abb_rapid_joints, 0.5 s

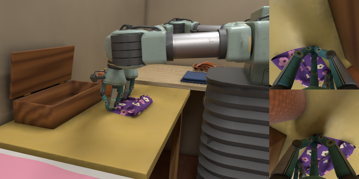R joints 92 23 -101 88 -122 92 37, 567 -101 17, 13 0 -99, -99 -2 -13, 0, tips 0 -7 148, 8 4 148, -7 5 148. L joints 85 16 -89 84 -135 105 37, 564 43 17, 12 1 -99, 99 3 12, 0, tips 0 7 148, 6 -3 148, -9 -5 147. Torso joints 269. Base. Camera 194 874 316, 31 -92 -25, -95 -32 3
T_ROB_R: MoveAbsJ [92.2,23.3,-101.1,87.9,-121.7,91.5,37.2], vmax, fine, tool0;
T_ROB_R: g_MoveTo 0.0;
T_ROB_R: Set_thumb [0.0,-6.8,148.1];
T_ROB_R: Set_index [7.7,3.5,147.9];
T_ROB_R: Set_middle [-6.8,4.5,147.8];
T_ROB_L: MoveAbsJ [84.8,15.8,-89.2,83.5,-134.6,104.5,36.6], vmax, fine, tool0;
T_ROB_L: g_MoveTo 0.0;
T_ROB_L: Set_thumb [0.0,6.8,148.3];
T_ROB_L: Set_index [6.0,-2.6,148.3];
T_ROB_L: Set_middle [-9.2,-5.4,147.1];
Set_torso [269.0];
Set_base [0.0,0.0,0.0];

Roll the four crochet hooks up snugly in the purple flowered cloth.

T_ROB_R: MoveAbsJ [93.7,23.9,-100.8,89.9,-121.2,92.9,37.8], vmax, fine, tool0;
T_ROB_R: g_MoveTo 4.0;
T_ROB_R: Set_thumb [0.0,8.6,140.2];
T_ROB_R: Set_index [-9.8,-6.0,137.2];
T_ROB_R: Set_middle [9.2,-5.5,136.8];
T_ROB_L: MoveAbsJ [86.1,16.3,-89.0,85.4,-134.1,105.8,37.2], vmax, fine, tool0;
T_ROB_L: g_MoveTo 4.0;
T_ROB_L: Set_thumb [0.0,-9.9,140.1];
T_ROB_L: Set_index [-10.0,5.4,136.3];
T_ROB_L: Set_middle [7.8,4.6,137.1];
Set_base [0.1,0.0,0.0];
